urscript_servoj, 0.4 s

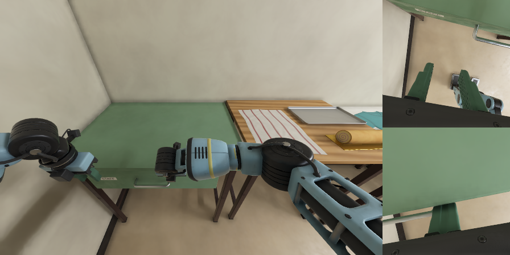R joints 106 -1 -101 82 -121 76 89, 524 76 802, 36 0 -93, 1 -100 0, 0. L joints 118 73 -93 124 -97 83 51, 436 343 923, 14 0 -99, 0 -100 0, 40. Torso joints 404. Base. Head 0 38. Camera 201 0 1322, 79 0 -62, 0 -100 0
servoj([1.8470, -0.0100, -1.7675, 1.4227, -2.1187, 1.3271, 1.5516]) # right
rq_move(255) # right
servoj([2.0639, 1.2763, -1.6230, 2.1578, -1.6855, 1.4525, 0.8876]) # left
rq_move(163) # left
set_torso([0.404])
set_base([0.000, 0.000, 0.0000])
set_head([0.0017, 0.6647])

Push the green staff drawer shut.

servoj([1.8671, 0.0134, -1.7568, 1.5837, -2.1290, 1.4067, 1.6631]) # right
rq_move(162) # right
set_base([0.000, 0.000, 0.0001])
